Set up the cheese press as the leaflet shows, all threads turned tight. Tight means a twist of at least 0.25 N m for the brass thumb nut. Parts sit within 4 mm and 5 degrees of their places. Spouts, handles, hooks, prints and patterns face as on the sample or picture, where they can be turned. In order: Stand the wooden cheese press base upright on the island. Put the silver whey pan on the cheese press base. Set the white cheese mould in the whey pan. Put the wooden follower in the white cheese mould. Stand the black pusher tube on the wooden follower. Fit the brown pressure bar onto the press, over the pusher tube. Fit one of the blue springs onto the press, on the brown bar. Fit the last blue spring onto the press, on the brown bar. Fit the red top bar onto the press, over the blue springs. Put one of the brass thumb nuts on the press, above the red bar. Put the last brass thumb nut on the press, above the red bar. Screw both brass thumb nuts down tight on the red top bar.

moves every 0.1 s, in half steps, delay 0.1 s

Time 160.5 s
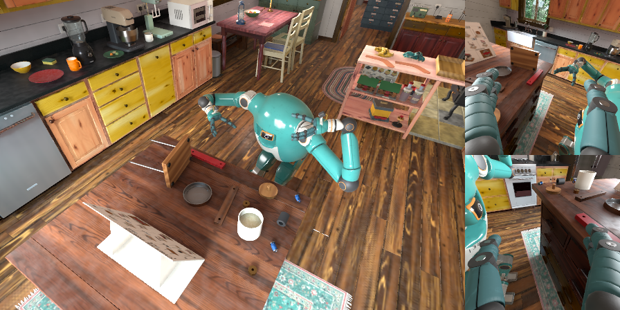C542 R496726552559534427424491435126t500425646i512574647m488574647e469739661 L579673492403516515513485598126t500575645i512426647m488426647e653732460

hold
R500494500 L502494500
R500482500e501492496 L501482502e489484495
R500466500498500501500e504482493 L503468503500500502500e483472494
R500454500e504470493 L503456503498500501500e487460495
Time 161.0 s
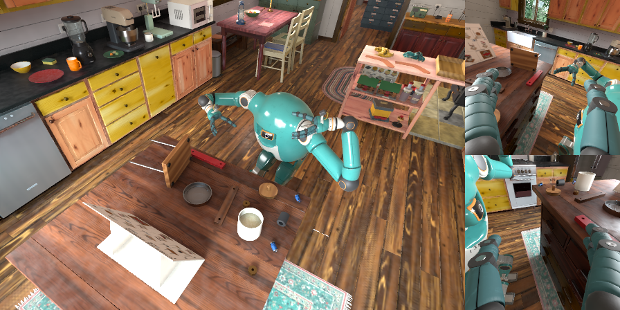C542 R497723552559533427424491435126t500425646i512574647m488574647e469739661 L579670492402516515513486598126t500575645i512426647m488426647e652730459

R501446502e502462492 L503446503e491448496
R501444502500500502500e503456495 L503446503e494446499
R502454500e507458497 L501454502500500502500e495458503
R502460500e508462500 L502460500e497466505
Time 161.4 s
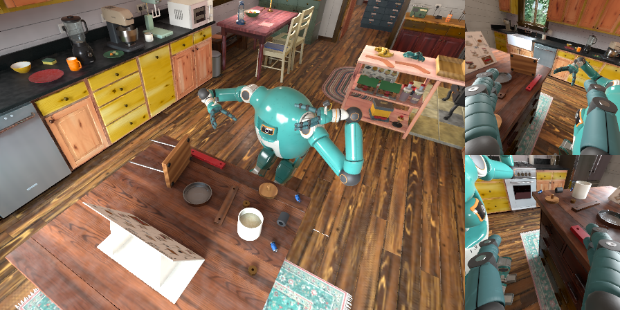C542 R497711552559533426425489435126t500425646i512574647m488574647e469730659 L580659493402515515513487598126t500575645i512426647m488426647e649720459

R500460502e510464500 L502460500e496464507
R500458502e511462498 L502458500e498460508
R500458500e513460499 L501458502e500462510
R500462500500500500500e515460499 L500462500e501464515
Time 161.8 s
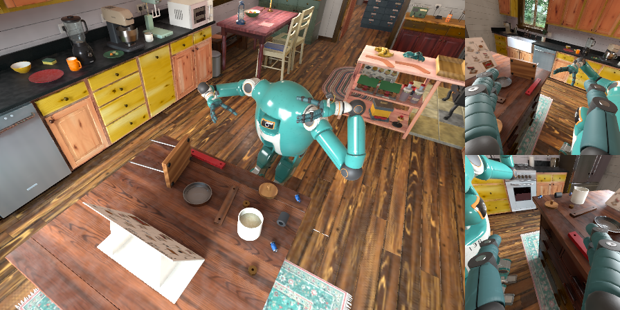C542 R497702552559533426425489435126t500425646i512574647m488574647e471722659 L581649493402515515514487598126t500575645i512426647m488426647e649711460

R500464500e517464498 L499464498e500468516
R498474500e519470496 L495472495e502474519
R497490497503500497500e521480497 L492486492501498496500e503486521
R497506497e513496497 L490500491503498497500e503498513
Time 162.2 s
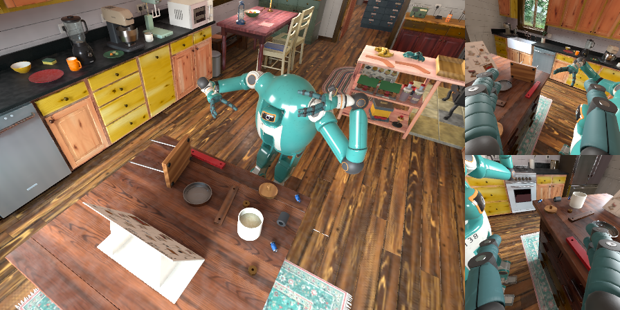C542 R497695552559533426425489435126t500425646i512574647m488574647e475714658 L580642493402515516514487598126t500575645i512426647m488426647e649704464

R497508497502502499500e504502499 L493506494
hold
hold
L503496503500500500500
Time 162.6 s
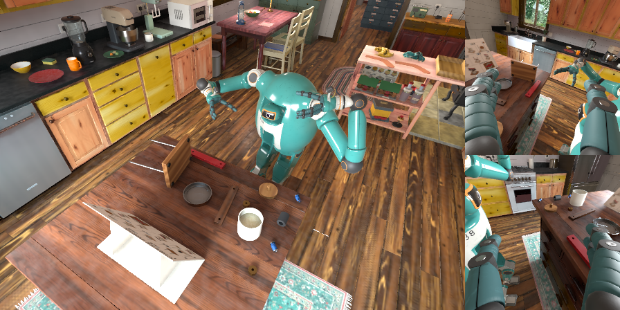C542 R496696551559533427424492435126t500425646i512574647m488574647e477714657 L579643492402516515513485598126t500575645i512426647m488426647e649705466

hold
B503497500
B507493501
B512488502
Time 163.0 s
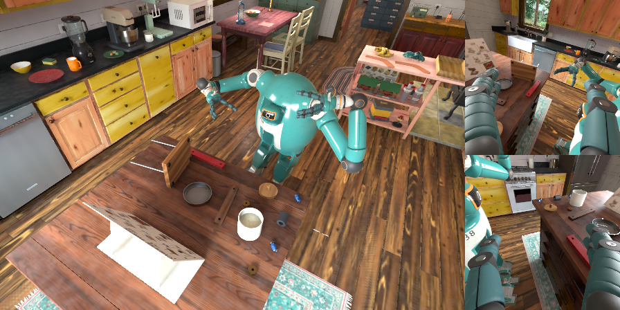C542 R496696551559534427424491435126t500425646i512574647m488574647e476714658 L579643492402516515513485598126t500575645i512426647m488426647e649704465

B516484502
B521479503
B525475504
B528472504
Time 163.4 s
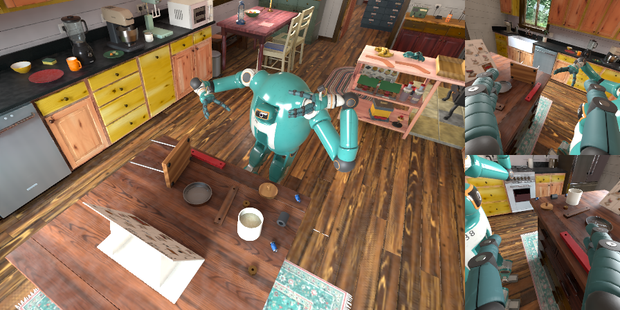C542 R483696551560534427425491435126t500425646i512574647m488574647e462714657 L566643493402516514512485598126t500575645i512426647m488426647e636704467

B531469504
B533467504
B535466505
B536464505
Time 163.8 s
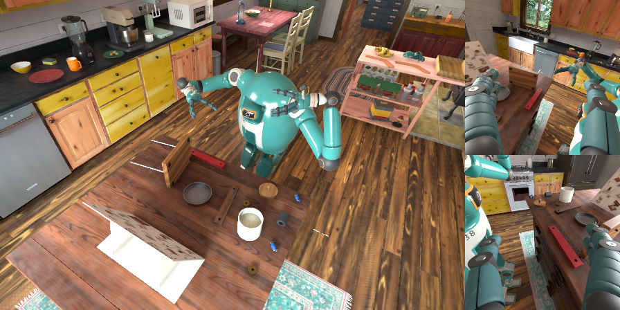C542 R466696551560533428426491434126t500425646i512574647m488574647e446714657 L549643493402516513511485598126t500575645i512426647m488426647e623704468

L500498500 B536463505
B537463505
B537464505
B535465505
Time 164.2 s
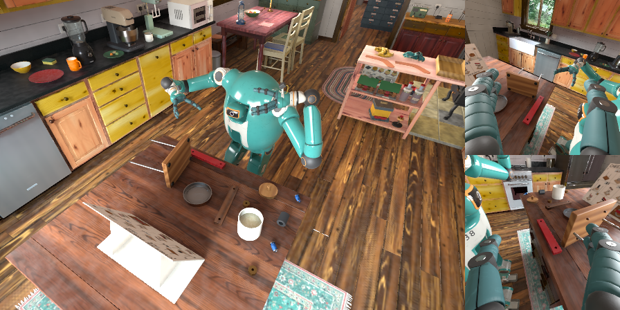C542 R443696550562533429427491433126t500425646i512574647m488574647e422714656 L528643494402516512509485598126t500575645i512426647m488426647e602704470

B533467505
B531469504
B528472504
B525475503
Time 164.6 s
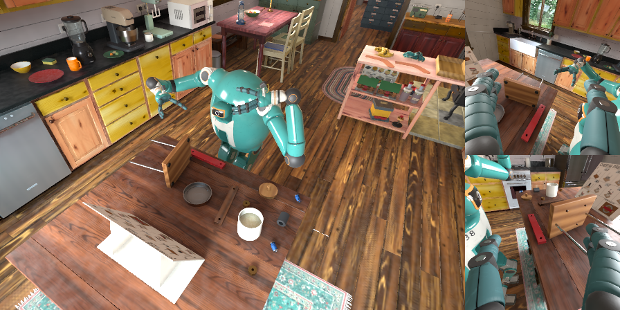C542 R423696549563533430428491432126t500425646i512574647m488574647e400714654 L509643494402516510508485599126t500575645i512426647m488426647e583704471

B521479503
B517483502
B512488502
B508492501
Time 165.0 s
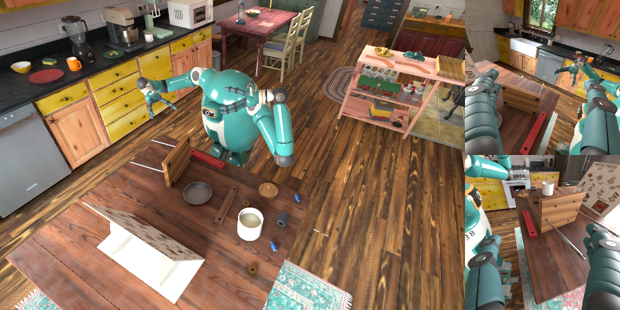C542 R411696549563533430428491431126t500425646i512574647m488574647e386714653 L497643494402516509507485599126t500575645i512426647m488426647e570704472

hold
hold
hold
R507496489504504501500t500507500i500493500m500493500
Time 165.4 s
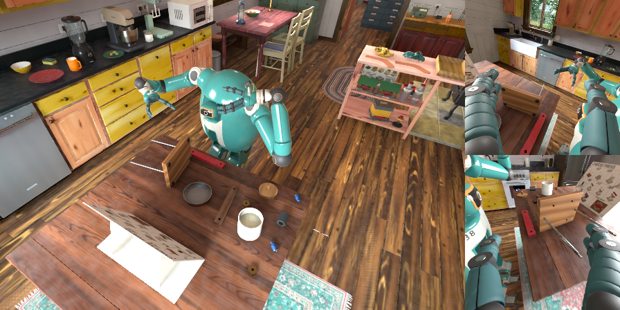C542 R410696549563533430428491431126t500425646i512574647m488574647e383714653 L496643494402516509507485599126t500575645i512426647m488426647e567704472

R512496474512510501500t500512500i500488500m500488500
R523490454520518503500t500511500i500489500m500489500
R533486436526526504500t500509499i500490499m500490499
R543482422530534505500t500507500i500489500m500489500
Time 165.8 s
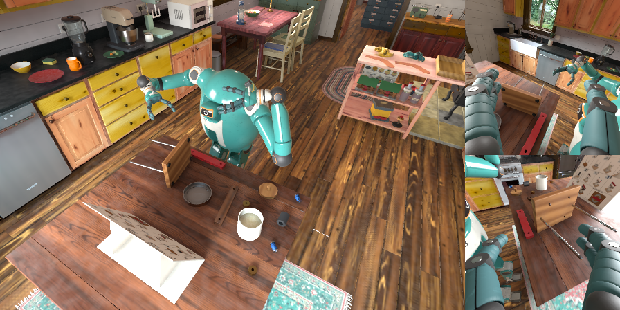C542 R413694541556542429422498438108t500437646i512562647m488562647e380708650 L496643494402516509507485599126t500575645i512426647m488426647e567704472

R547480412534540504500t500506500i500489500m500489500e460414390
R550480407534544504500t500506500i500488500m500488500
R551480403530546503500t500507500i500489500m500489500
R552478401528548504500t500507500i500489500m500489500
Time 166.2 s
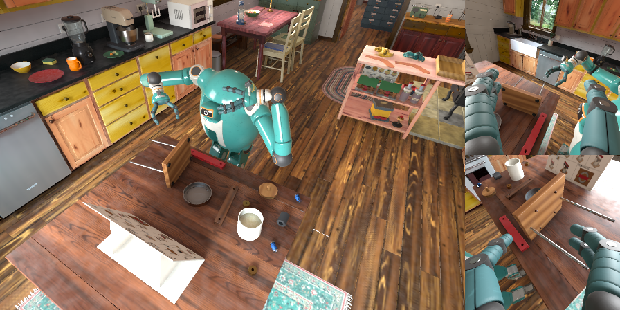C542 R423691522533562429407507464086t500445646i512548647m488548647e371690627 L496643494402516509507485599126t500575645i512426647m488426647e567704472

R554478402527550506500t500508500i500488500m500488500
R554478402525552506500t500508500i500495500m500495500
R553482404523552507500t500509500i500495500m500495500
R549488413519548508500t500509500
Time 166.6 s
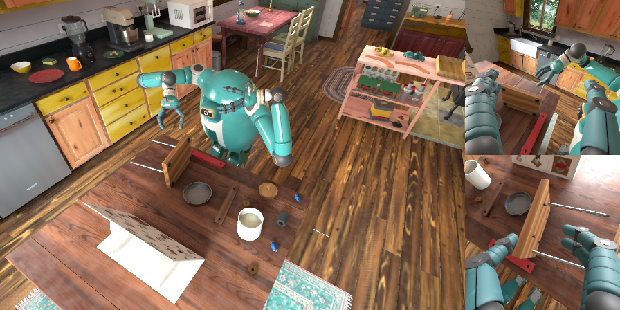C542 R433687501504576436400507502067t500454646i512538647m488538647e378672591 L496643494402516509507485599126t500575645i512426647m488426647e567704472

R540494427515542508500t500504500i500499500m500499500
R525506453509530504500t500506499i500492499m500492499
R514516476503516503500t500502500i500499500m500499500
R504514491t500507499i500495499m500495499
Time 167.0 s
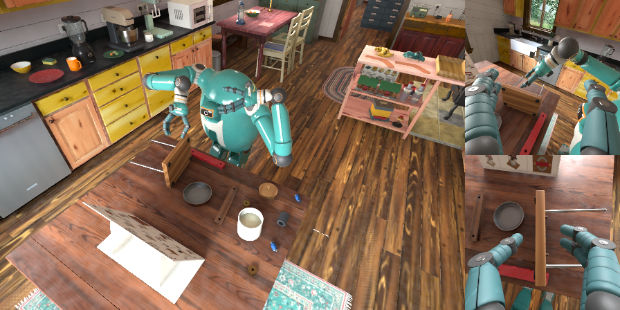C542 R440687487483582445404500529055t500462645i512533646m488533646e396661568 L496643494402516509507485599126t500575645i512426647m488426647e567704472

R500504498500502500500t500502500i500503500m500503500
R500500500
hold
R500502500t500503500i500497500m500497500
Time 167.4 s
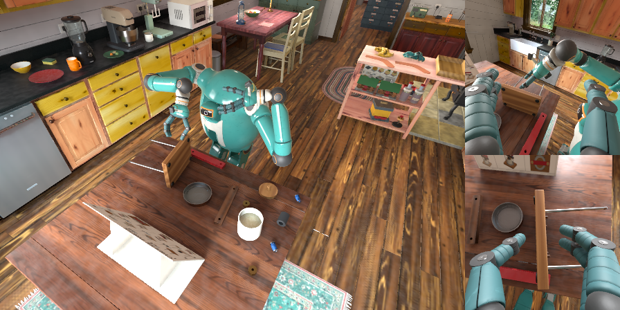C542 R440688487482582446405500531053t500465645i512534646m488534646e397662566 L496643494402516509507485599126t500575645i512426647m488426647e567704472

R501516496t500505500i500495500m500495500
R504532493
R505548489t500501500i500499500m500499500
R505558489t500507498i500495499m500495499e501526496
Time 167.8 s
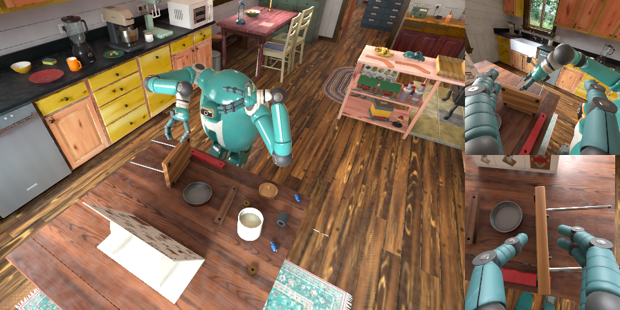C542 R441693485482582446405500531045t500469645i512531646m488531646e397664566 L496643494402516509507485599126t500575645i512426647m488426647e567704472

R502558490t500502500i500498500m500498500
R499548494t500506499i500495499m500495499
R499540496t500499501i500500501m500500501
R499530498
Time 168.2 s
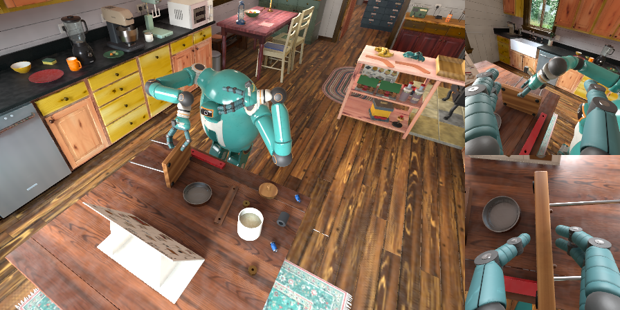C542 R441705484482582446405500531037t500473645i512527646m488527646e397670565 L496643494402516509507485599126t500575645i512426647m488426647e567704472

R500516500
hold
R500500500t500499500
hold
hold
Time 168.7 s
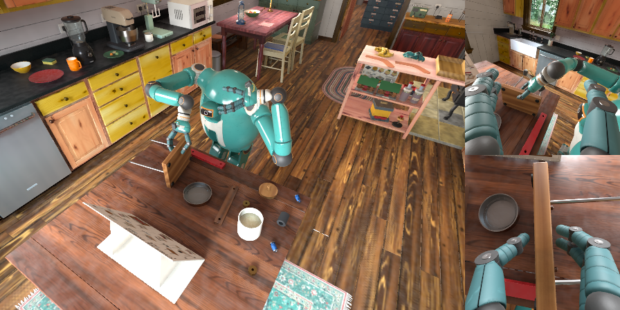C542 R441708483482582446405500531041t500471645i512528647m488528647e397673565 L496643494402516509507485599126t500575645i512426647m488426647e567704472

hold
hold
R498498500
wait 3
Rt500505500i500494500m500494500
hold
Rt500505500i500494500m500494500
